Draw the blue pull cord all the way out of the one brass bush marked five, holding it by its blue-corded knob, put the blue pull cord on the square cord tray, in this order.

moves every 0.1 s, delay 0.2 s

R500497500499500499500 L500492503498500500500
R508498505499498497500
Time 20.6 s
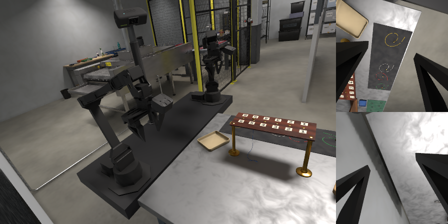C526 R471582375499600500561500579066 L553576494500600501561499579066

R522499513498495495500
R539501522497492492500
R552504529497489489497
R561506533497486488500
R565507536497485487500
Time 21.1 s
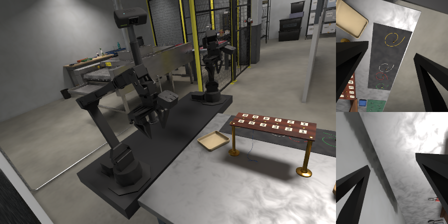C526 R477583378504600498557499582063 L553576494500600501561499579066

R567507538497484486500
R569507538496484485495
R569506538496484485500
R569506538496485485495
R569506537496485485500
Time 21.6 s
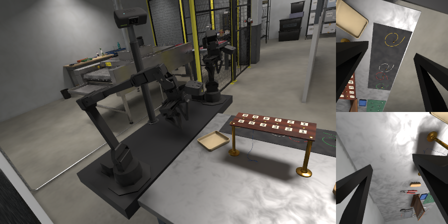C526 R502586391521598496540495592058 L553576494500600501561499579066

R569506537496485485495
R570507537496484485500
R570507538496484485495
R570507537496484485500
R569508536497484485493
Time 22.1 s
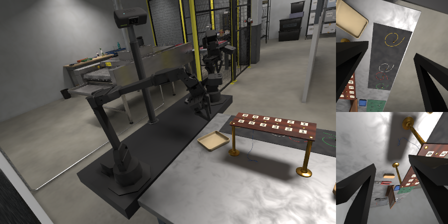C526 R528591404539592497519495598043 L553576494500600501561499579066

R569509534497485485500
R569511533497485485495
R566513531498488488500
R561514528498491493500
R552514523499495497500
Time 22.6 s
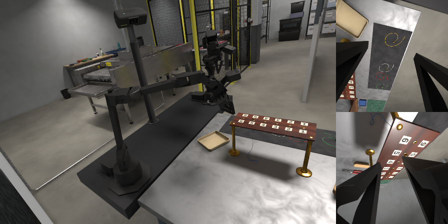C526 R555596417554584502498498600031 L553576494500600501561499579066

R542512517499497500500
R529508511499499501500
R517502506
hold
hold
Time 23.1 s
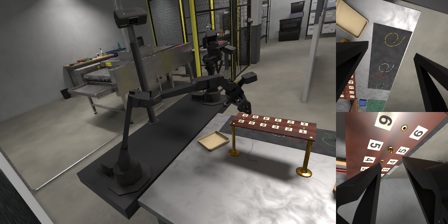C526 R572604423555584504492500600031 L553576494500600501561499579066

R502493502501500499496
R505499502500500501500
R508506502500500504497
R511511502500500506500
R511513502500500507500
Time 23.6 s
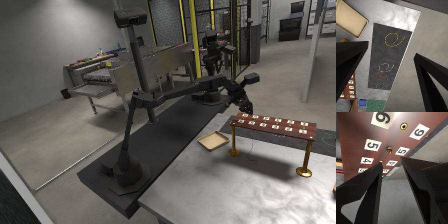C526 R574605424553585504492500600024 L553576494500600501561499579066

R510511502500500506500
R508508501500500505497
R505505501500500503500
R503501500500500502500
hold
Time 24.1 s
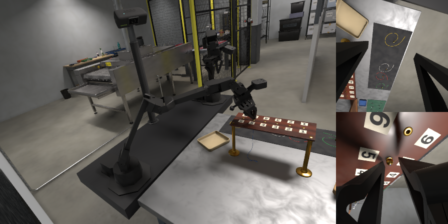C526 R577612424544590504492500600021 L553576494500600501561499579066

R502498500
hold
hold
R502498500500500499479
hold
hold
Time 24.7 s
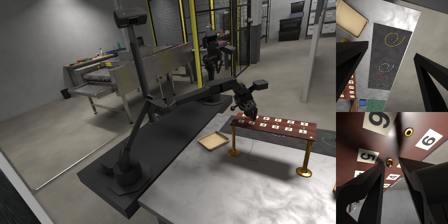C526 R577613424542591503492500600021 L553576494500600501561499579066

hold
R501492502500499498500
R501483503501499496500
R500468502501499491500
R499448502502500486500
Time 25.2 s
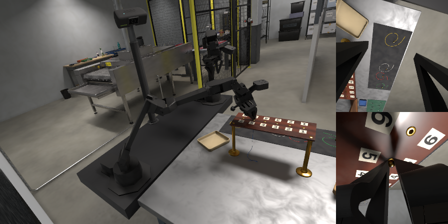C526 R577613424542591503492500600008 L553576494500600501561499579066

R497426501502500480500
R495405500503500475500
R493395500503500472500
R492395500503500472500
R491398500503500472500
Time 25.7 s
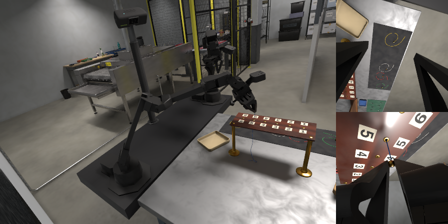C526 R578601424554584504492500600008 L553576494500600501561499579066

R490401500503500473500
R489405500503500474500
R488410500503500475500
R488417500502500478500
R488428500502500481500
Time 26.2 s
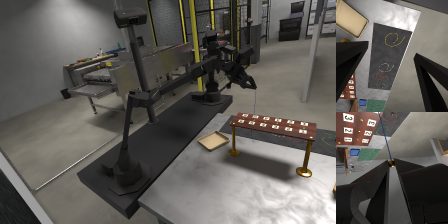C526 R578575424576565506492500600008 L553576494500600501561499579066

R488441500
R488453500501500489500
hold
hold
R488464500501500492500
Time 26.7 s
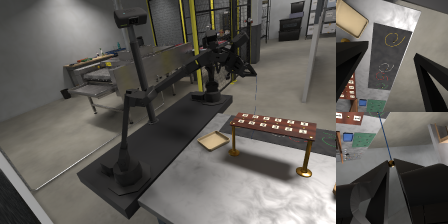C526 R578563424583555507492500600008 L553576494500600501561499579066

hold
hold
hold
hold
hold
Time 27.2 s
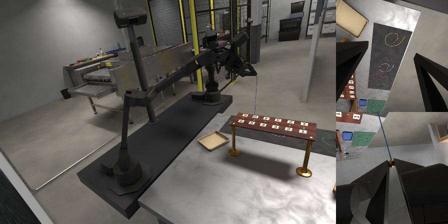C526 R578562424584554507492500600008 L553576494500600501561499579066

hold
hold
hold
hold
hold
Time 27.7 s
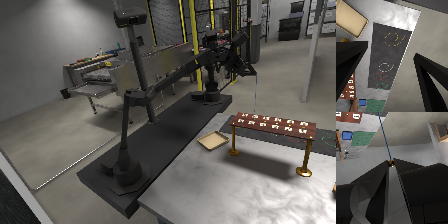C526 R578562424584554507492500600008 L553576494500600501561499579066

hold
hold
hold
hold
hold
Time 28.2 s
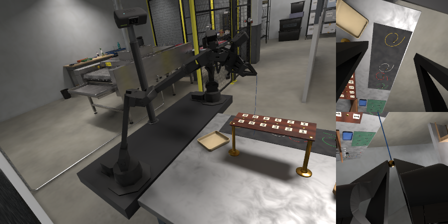C526 R578562424584554507492500600008 L553576494500600501561499579066

hold
hold
hold
hold
hold
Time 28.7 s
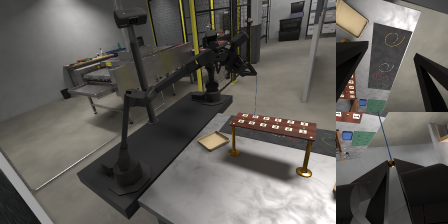C526 R578562424584554507492500600008 L553576494500600501561499579066

hold
hold
R487463500501500490500
R487458500502500488500
R486450500502500486500
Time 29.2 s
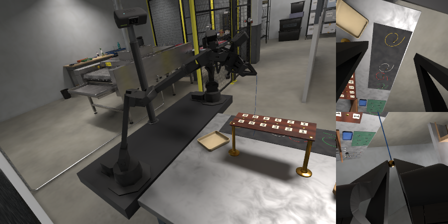C526 R578562424584554507492500600008 L553576494500600501561499579066

R486445500502500485500
R485440500502500484500
R485436500502500483500
R484432500502500481500
R483430500502500481500
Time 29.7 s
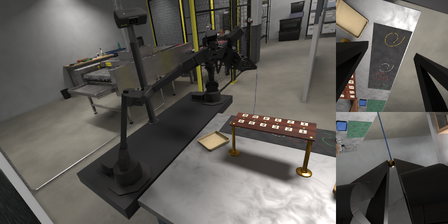C526 R578555424589545507492500600008 L553576494500600501561499579066

R483430500502500481500
R482431500502500481500
R479431502502499482500
R475433504502499483500
R469436507501498486500
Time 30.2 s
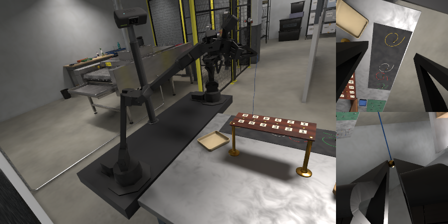C526 R578541424595531507492500600008 L553576494500600501561499579066

R464441510501497489500
R458449514501496494500
R453458517500495498500
R447464520500494501500
R443469523499494504500
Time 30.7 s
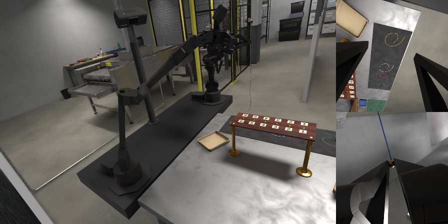C526 R573531427597524510490500599008 L553576494500600501561499579066

R439477526499493508500
R437485528498492512500
R437495528497491514500
R439504527496491516500
R443514525496491516500
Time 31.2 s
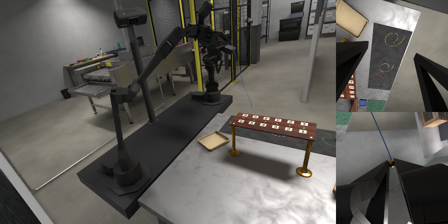C526 R557530437590539517481500598008 L553576494500600501561499579066

R449526523495492517500
R456534520495493517500
R462537516495494516500
R470538512495495515500
R476538509495496514500
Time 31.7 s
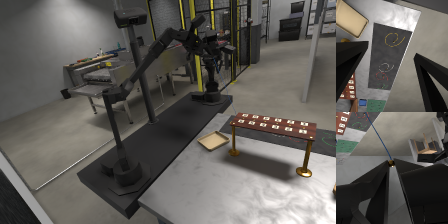C526 R541545447574564522471500596008 L553576494500600501561499579066

R483536506496497513500
R489531504496498512500
R494523503496499511500
R498518503496499510500
R501513503
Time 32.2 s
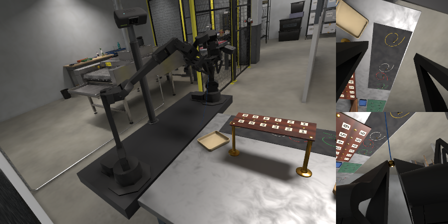C526 R536562451558579520467500594008 L553576494500600501561499579066

R501504502499500503500
hold
hold
hold
hold
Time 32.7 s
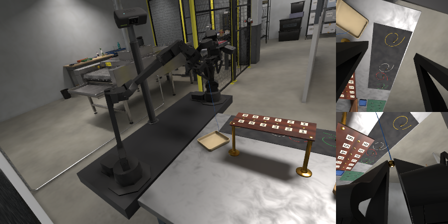C526 R536568451550585517467500594008 L553576494500600501561499579066

hold
hold
hold
hold
hold
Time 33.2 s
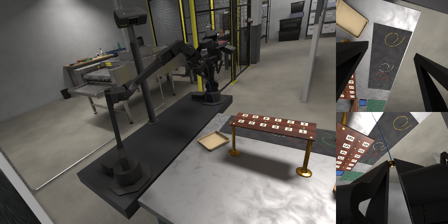C526 R536568451550585517467500594008 L553576494500600501561499579066

hold
hold
hold
hold
hold
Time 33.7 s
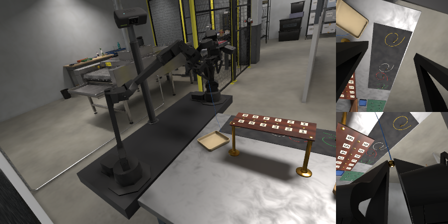C526 R536568451550585517467500594008 L553576494500600501561499579066

hold
hold
hold
hold
hold
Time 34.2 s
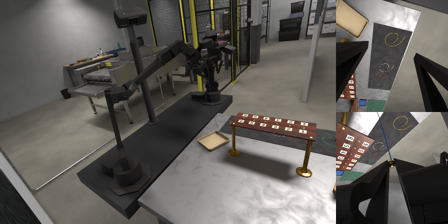C526 R536568451550585517467500594008 L553576494500600501561499579066

hold
hold
hold
hold
hold
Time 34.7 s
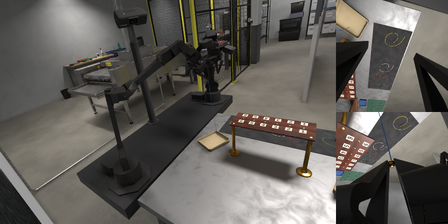C526 R536568451550585517467500594008 L553576494500600501561499579066

hold
hold
hold
hold
hold
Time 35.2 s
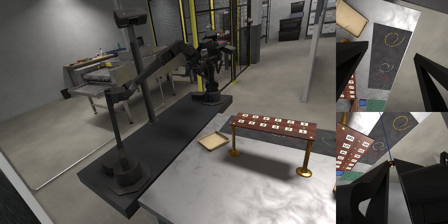C526 R536568451550585517467500594008 L553576494500600501561499579066

hold
hold
hold
hold
hold
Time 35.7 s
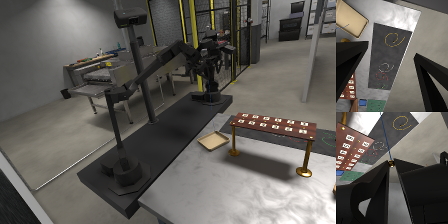C526 R536568451550585517467500594008 L553576494500600501561499579066

hold
hold
hold
hold
R500502501
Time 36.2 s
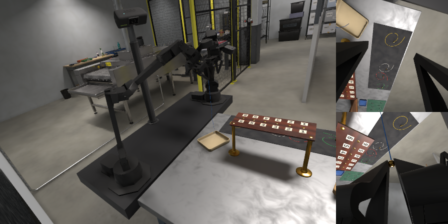C526 R536568451550585517467500594008 L553576494500600501561499579066

R500510501500500500500
R500523501
R498531500500500501500
R496535499
R494532498501500499500
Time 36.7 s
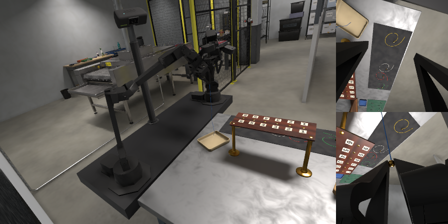C526 R537575452548586517467500594008 L553576494500600501561499579066

R494530498501500498500
R494530499501500498500
R495530499501500498500
R495530499501500498500
R495530499501500498500
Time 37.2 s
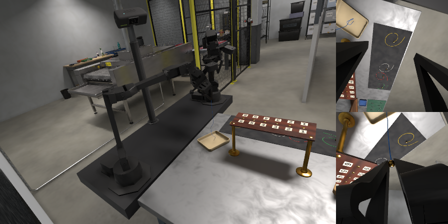C526 R537595452543589515467500594008 L553576494500600501561499579066

R496531499501500498500
R497532499501500498500
R498535499501500499500
R499539500500500500500
R500544500500500501500
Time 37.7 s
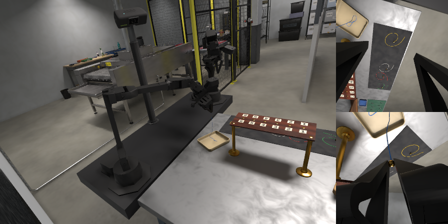C526 R536612451542590515467500594008 L553576494500600501561499579066

R500548500499500502500
R500549500499500502500
R500549501499500502500
R500548501499500502500
R501547502499500502500
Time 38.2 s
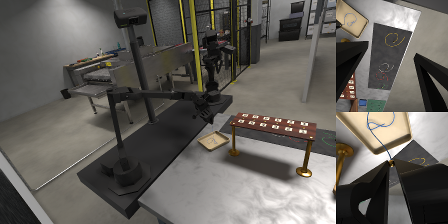C526 R536630451540591514467500594008 L553576494500600501561499579066

R501545502
R500541502500500502500
R500534502
R500525501500500501500
R501517501
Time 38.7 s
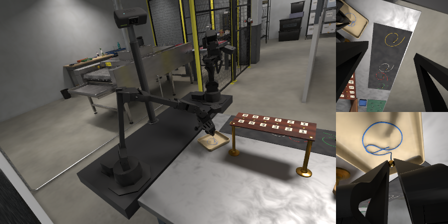C526 R536648451537592513467500594008 L553576494500600501561499579066

hold
hold
hold
hold
hold
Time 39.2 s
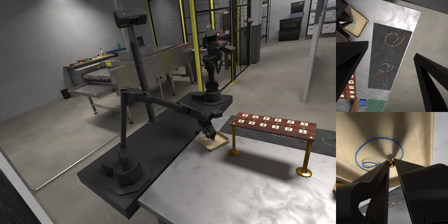C526 R536654451536592513467500594008 L553576494500600501561499579066

hold
hold
hold
hold
hold
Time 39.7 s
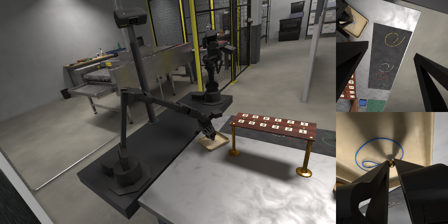C526 R536654451536592513467500594008 L553576494500600501561499579066

hold
hold
hold
hold
hold
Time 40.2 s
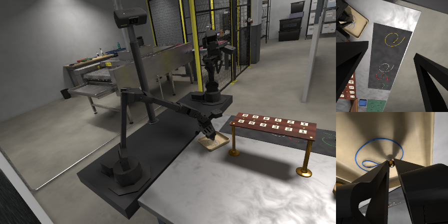C526 R536654451536592513467500594008 L553576494500600501561499579066

hold
hold
hold
hold
hold
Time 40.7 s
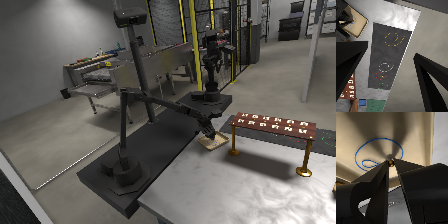C526 R536654451536592513467500594008 L553576494500600501561499579066

hold
hold
hold
hold
hold
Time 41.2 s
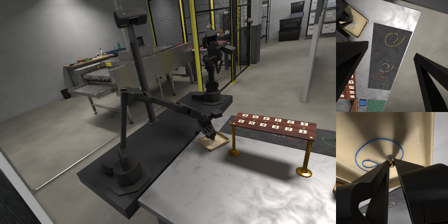C526 R536654451536592513467500594008 L553576494500600501561499579066

hold
R501501501
R501503501500500499510
R501503501500500499509
hold
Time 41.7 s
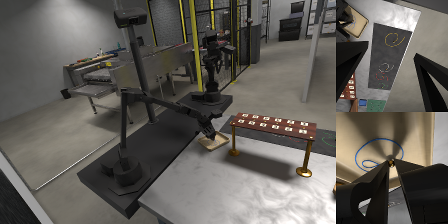C526 R536654451536592513467500594010 L553576494500600501561499579066

hold
R500498501
R502485501501500498500
R503471502501500496505
R503455502
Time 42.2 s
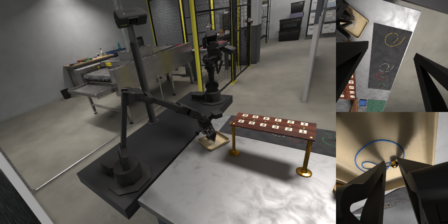C526 R536655451536592513467500594017 L553576494500600501561499579066

R504439502502500495516
R502425502
R496421500503499494519
R488423496
R481428493502500494509
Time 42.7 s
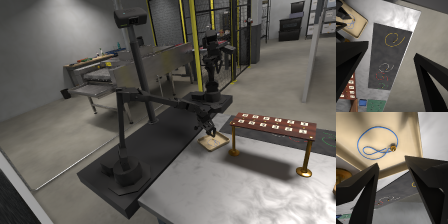C526 R535644451535593512467500595052 L553576494500600501561499579066

R477438491
R477450491502500495500
R481465493
hold
hold
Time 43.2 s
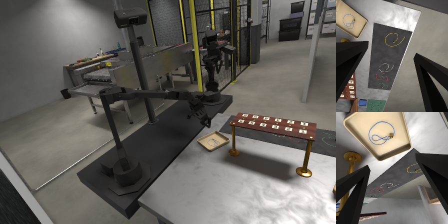C526 R527625448537592513467500594066 L553576494500600501561499579066

hold
hold
hold
hold
hold
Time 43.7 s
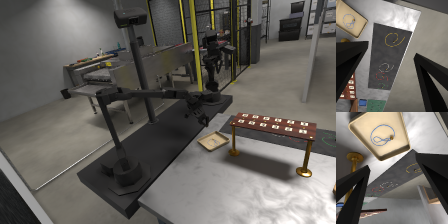C526 R525624448537592513467500594066 L553576494500600501561499579066

hold
hold
hold
hold
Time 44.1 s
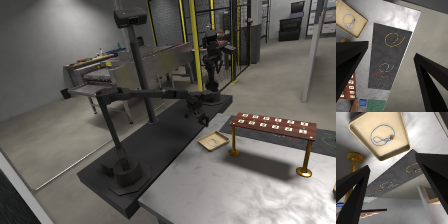C526 R525624448537592513467500594066 L553576494500600501561499579066

R499485500
done
